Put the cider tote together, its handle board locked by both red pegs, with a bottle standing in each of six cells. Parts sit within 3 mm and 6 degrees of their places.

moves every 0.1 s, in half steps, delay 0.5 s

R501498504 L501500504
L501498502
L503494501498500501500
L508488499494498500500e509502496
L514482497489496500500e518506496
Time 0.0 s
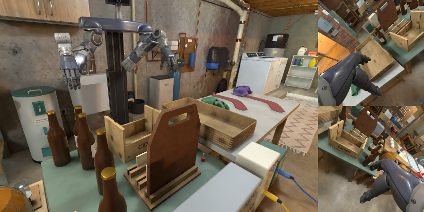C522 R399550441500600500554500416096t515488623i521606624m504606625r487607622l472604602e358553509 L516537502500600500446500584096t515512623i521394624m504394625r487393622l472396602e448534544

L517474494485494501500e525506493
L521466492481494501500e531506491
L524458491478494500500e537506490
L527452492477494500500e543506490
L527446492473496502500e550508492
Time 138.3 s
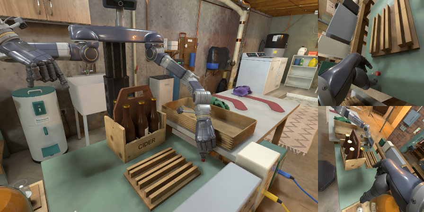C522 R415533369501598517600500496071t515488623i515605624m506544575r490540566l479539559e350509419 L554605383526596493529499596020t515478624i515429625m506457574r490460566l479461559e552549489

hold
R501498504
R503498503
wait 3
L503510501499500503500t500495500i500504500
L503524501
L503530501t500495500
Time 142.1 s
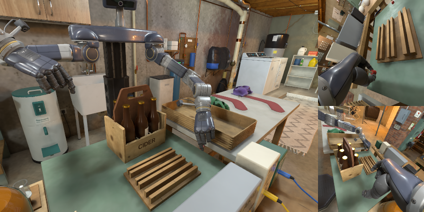C522 R430537364515591539598492482041t515507624i515583625m506544575r490540566l479539559e359514410 L548592380519597482534511594002t515465624i516440625m506455563r490459557l478458551e554547491

R562518479530518484500t501500500i499498500m501500500 L443442474471516519500
R561518481530518484500t500504499i500496499 L445444474471516519500
R561518481529518487500t501513498i501489498m500500497r500500497l500500498 L444442476471516519500
R561518481529518487500t500502500i500499500m499500500r500499500l500499500 L444442476471514519500
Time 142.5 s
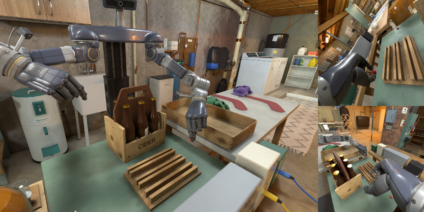C522 R444541360529578556594488468023t515520624i515574625m506543574r490540566l479539559e367520404 L535578373502592460541536584002t515465624i516440625m506455563r490458556l478458551e553551492

R561520481529518485500t500497501i500504501r500500501 L443442474470514518500e462518472
R562520483529516485500m500500502l500500501 L443444474470516518500e458514467
R562518483529516487500 L443446474470516518500e452512463
R562518483531518486500e555544499 L446448475472514517500e449510461
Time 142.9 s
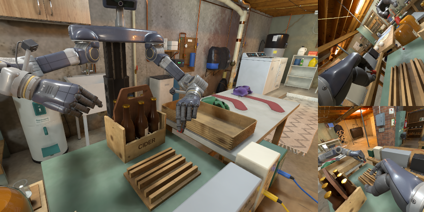C522 R458544355545559567587487453015t515525624i515567624m507543574r490540565l479539559e377528400 L521565366483580442544559568002t515465624i516440625m506455563r490458556l478458551e547556488

R562520483531518486500e559548503 L457456482476512515500e458504467
R563520487529516487500 L470468488483508511500
R565508497526514488500 L485480495491504505500
R563498508520514490500e531534510
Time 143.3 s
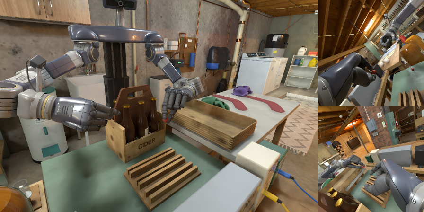C522 R473548350559537572579491440019t515523624i516571625m506543574r490540566l478539559e387535398 L508552359466562429541578548002t515465624i516440625m506455563r490458556l478458551e538559481

R551486522511508494500 L500498504498500501500
R536478527
R517482517500502500500 L500498504
R503494507
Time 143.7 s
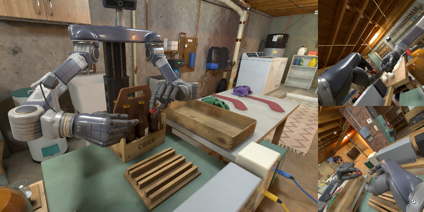C522 R489551347571512569570499428020t515522624i515571625m506543574r490540566l478539559e398543399 L501545355457549425537586535002t515465624i516440625m506455563r490458556l478458551e531560476

hold
hold
hold
hold
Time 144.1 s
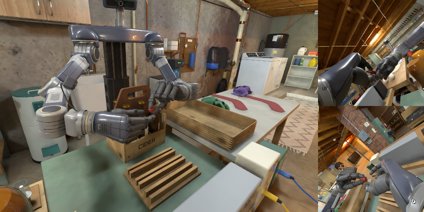C522 R496548350573509568568500427020t515522624i516571625m506543574r490540566l478539559e399548401 L500545355456549424537586534002t515465624i516440625m506455563r490458556l478458551e531560476

hold
R505498507500496496500t500506500i500496500
R508496510502494493500
R512492515502496495500t500506500i500496500
R513488517501498497500t500505500i500496500
Rt500505500i500496500
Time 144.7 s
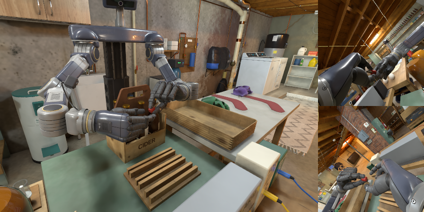C522 R495548350573509567568500426020t515522624i515571625m506543574r490540566l478539559e398548401 L501545355456549424537586535002t515465624i516440625m506455563r490458556l478458551e531560476

R503494507i500496500
Rt500505500i500495500
Rt500500499i500496500
Rt500499500i500495500
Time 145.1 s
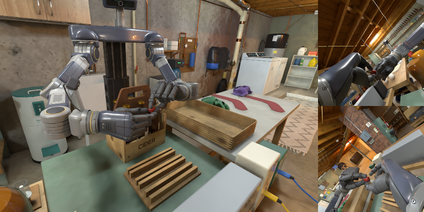C522 R498547353571505570570498429011t515529625i516567625m506543574r490540566l478539559e401548401 L501545355456549424537586535002t515465624i516440625m506455563r490458556l478458551e531560476

Rt500499500i500495500
Ri500497500
Rt501505498i501496498m500500499r500500499
Rt501508498i501494498m500500497r500500497l501500497
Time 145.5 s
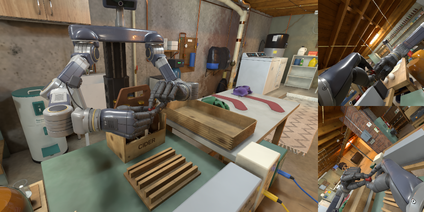C522 R498546353571505570570498429005t515532625i516562625m506543574r490540566l478539559e401549401 L501545355457549424537586535002t515465624i516440625m506455563r490458556l478458551e531560476

hold
Ri501493498m500500497r500500497
Rm500500497r500500497l500500498
Rt500507498m500500497r500500497l500500498
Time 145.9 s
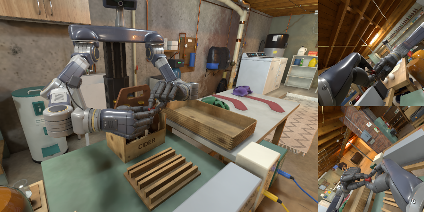C522 R498546353571505570570498429005t515531625i516559626m506543574r490540566l478539559e401549401 L500545355456549424537586535002t515465624i516440625m506455563r490458556l478458551e531560476

Ri501492497m500500497r500500497l500500498
Rt500508498m500500497r500500497l501501498
Rt501509498i502491497m500500497l501501498
Rm500500497r500501498l500501498
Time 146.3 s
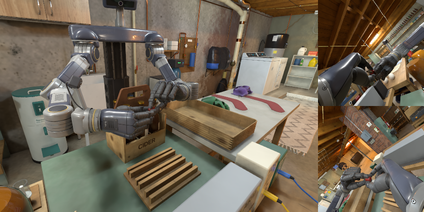C522 R498546353571505570570498429004t515533624i516559625m506544570r490540563l479539556e401549401 L501545355456549424537586535002t515465624i516440625m506455563r490458556l478458551e531560476

Rt501510497i502490497m500500497r500501498l500501498 Lt503489496r500499500
hold
Rt501510497i501489496m500501498r500501498l500501499
hold
Rt501511497i501488496r499501499
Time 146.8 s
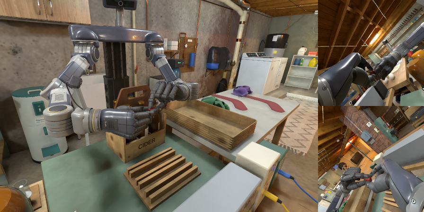C522 R498546353571505570570498429003t515533624i516559625m507544566r490540559l479540553e401549401 L500545355456549424537586535002t515465624i516439625m506455563r490458556l478458551e531560476

Rr499501499
Ri502488496r499502499
Rt501512497
Rt501513496 Le513490500
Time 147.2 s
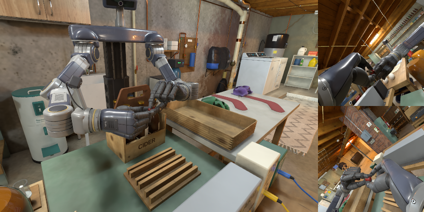C522 R498546353571505570570498429003t515533624i516559625m507544564r490541557l479541551e401549401 L501545355457549424537586535002t516465624i516440625m506455563r490457556l478458551e531560476

Ri502487495 Le529480502
Le531476503
Ri502486495 Le529476502
Rt501514495 Le528474500
Le525472499
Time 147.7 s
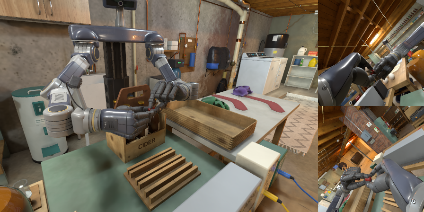C522 R498546353571505570570498429004t515533624i516558625m507545563r489543556l478542551e401549401 L500545355456549424537586534002t516465624i516440625m506455563r490457556l478458551e532559476

R499498503 Le523472498
Ri503485495 Le518476497
Rt502515495
Ri503484494 Lt501489497i502513496
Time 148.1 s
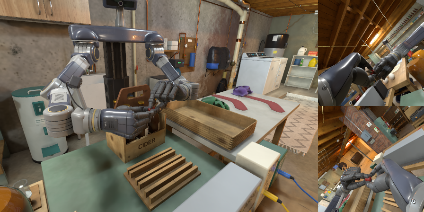C522 R498546353571505570570498429003t515533624i516558625m507545563r489543556l478542551e401549401 L501545355456549424537586535002t516465624i516440625m506455563r490457556l478458551e539554477

hold
hold
R501498504 L501498504t501494498i501506498
R501496504 L502498506t500500499i500500499
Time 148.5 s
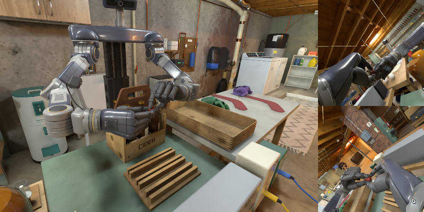C522 R498546353571505570570498429003t515533624i516559625m507545563r489543556l478542551e401549401 L501545355457549424537586535002t516465624i516440625m506455563r490457556l478458551e543550478

Lt500501500i500498500
Lt501503500i500498500
R500498504 Lt501504500i500497500
L502496506t500509500i500493500m500500502r500501502l500501501e495504498
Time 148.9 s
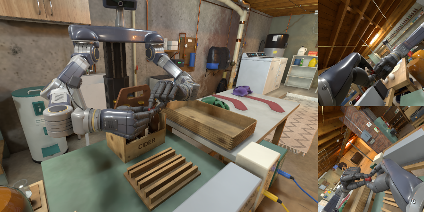C522 R498546353571505570570498429003t515533624i516558625m507545563r489543556l478542551e401549401 L501544355456549424537586535002t515465624i516439625m506455563r490457556l478458551e543550478

L513486517t499509500i499491500m500503504r500502504l500501504e503506507
L524476529i499494500m500502508r500501503l500501503e513506518
L540470543t500504500i500498500m500501507r500501506l501501505e520510531
R498500507 L551470551t500502501m500499506l500500503e520512537
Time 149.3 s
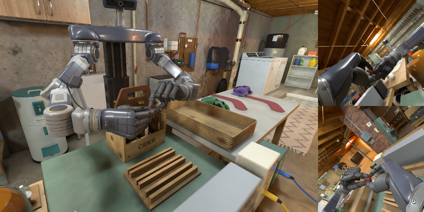C522 R498546353571505570570498429003t515533624i516558625m507545563r489543556l478542551e401549401 L501544356456549424537586535007t516468624i515436625m506455563r490457556l478458551e543550478

R480506516498502505500 L556478552m500500502r500501505l500500503
R457514527493506511500 L552486549m500500502l500500502
R434522535491510516500e416522532 L541492540m500500502r500500502
R422526542490510519500e406518540 L528494530r500500501
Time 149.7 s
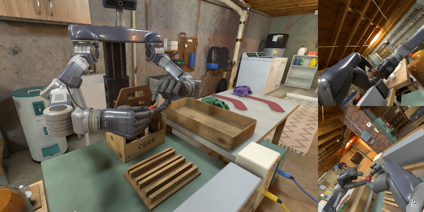C522 R498546353571505570570498429003t515533624i516558625m507545563r489543556l478542551e401549401 L506540361457549424537586535018t515476624i515428625m506457570r490459560l478460555e546552483

R419530545489510521500e411514546 L513496517
R423536544489510521500e419512552 Lm500499501l501501501
R424540543489510521500 L501498502
R426544543489510521500
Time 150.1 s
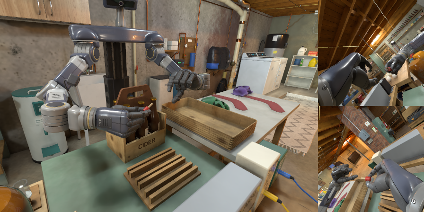C522 R490550358574513566567501426003t515533624i516558625m507545563r489543556l478542551e388553406 L517537371457549424537586535019t515477625i515428625m506457573r490460565l478460558e551553492

R430550541489510521500
R434554540490508519500e451510563
R436556539490508519500e457508563
R436558539490508519500e463508567
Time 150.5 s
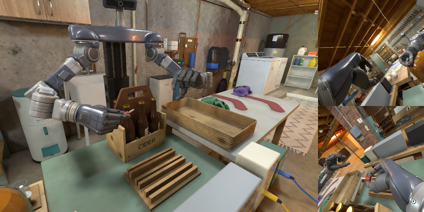C522 R470560368576532557559505419003t515533624i516558625m507545563r489543556l478542551e369556418 L519537373456549424537586535020t515477625i515428625m506456574r490460566l479461559e552554493

R440554540492508518500
R452548537492508518500
R482530537493504511500
R510512533498500505500
